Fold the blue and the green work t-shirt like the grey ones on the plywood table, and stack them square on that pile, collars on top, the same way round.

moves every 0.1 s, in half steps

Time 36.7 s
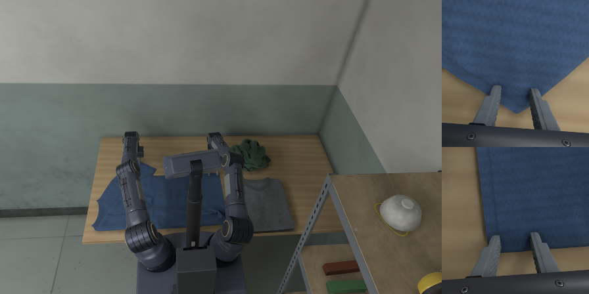C545 R522904599504596471401500487038e542819546 L408904614498599513401500487037e420828530

R501504496500500500490 L501504496499500499490
R501504496499500501490 L501504496499500499490
R500506494499500501490 L501506496500500500490
R500506494500500500490 L501506496500500500490
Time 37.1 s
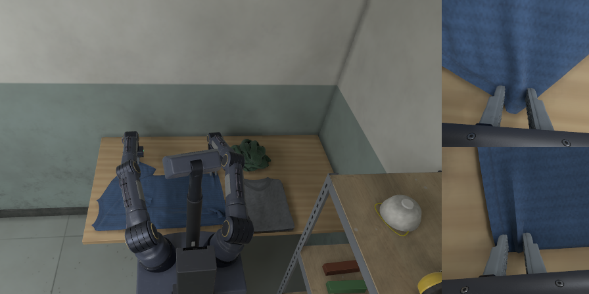C545 R523904599503596471401500487013e542819546 L408904614498599513401500487027e420829530

R500504494500500500491 L501506496500500500490
R500504497500500500493
R500506497500500500495 L501506496500500500491
L501506496500500500491
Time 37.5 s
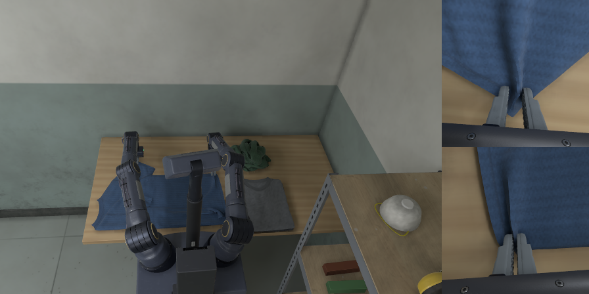C545 R523904599504596471401500487004e542819546 L408904614498599513401500487017e420829530

L501506496500500500491
hold
R501506496499500501490 L503506497500500500495
hold
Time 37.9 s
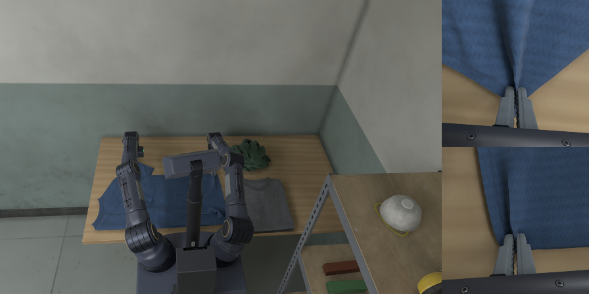C545 R523904599503596471401500487003e542819546 L408904614498599514401500487003e420829530

hold
hold
hold
L501504496
hold
L501506496
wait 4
